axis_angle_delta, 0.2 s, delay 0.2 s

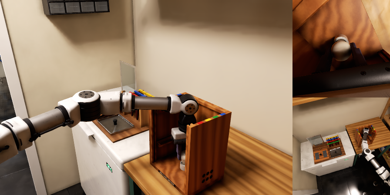R 837 -307 925, -2 0 -100, -70 71 1, 43. Base. Camera 103 -623 1504, 77 52 -38, 55 -83 -3

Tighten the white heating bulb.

position: 0.0 0.1 0.1; rotation: -0.02 -0.01 -1.00 49.7; gripper: 5.3
base: 0.0 0.0 0.0
